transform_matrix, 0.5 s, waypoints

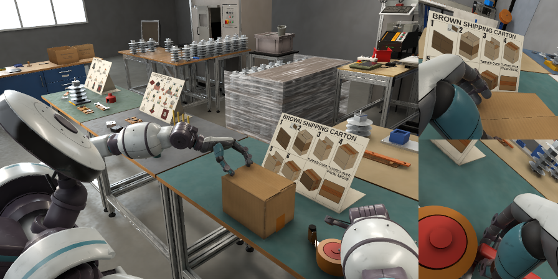R 837 -392 41, 0 -2 -100, 98 18 0, 16, tips 21 41 153, 33 77 154, 8 77 154. L 802 103 183, 7 -77 -64, -99 1 -11, 70, tips 22 -12 153, 30 -103 155, 6 -103 154. Base. Camera 26 -706 796, 57 72 -41, 77 -64 -5
right matrix: -0.178 0.984 0.004 0.837 0.984 0.178 -0.019 -0.392 -0.020 0.001 -1.000 0.041; gripper: 0.016; thumb: 0.021 0.041 0.153; index: 0.033 0.077 0.154; middle: 0.008 0.077 0.154
left matrix: -0.093 -0.993 0.068 0.802 -0.639 0.008 -0.769 0.103 0.763 -0.115 -0.636 0.183; gripper: 0.070; thumb: 0.022 -0.012 0.153; index: 0.030 -0.103 0.155; middle: 0.006 -0.103 0.154
base: 0.000 0.000 0.000

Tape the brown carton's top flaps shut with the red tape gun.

right matrix: -0.202 0.976 0.076 0.841 0.905 0.216 -0.366 -0.374 -0.373 -0.005 -0.928 0.111; gripper: 0.001; thumb: 0.024 0.063 0.145; index: 0.032 0.066 0.150; middle: 0.008 0.068 0.150
left matrix: -0.095 -0.993 0.071 0.804 -0.645 0.008 -0.764 0.103 0.758 -0.118 -0.641 0.176; gripper: 0.074; thumb: 0.016 -0.010 0.152; middle: 0.006 -0.105 0.155
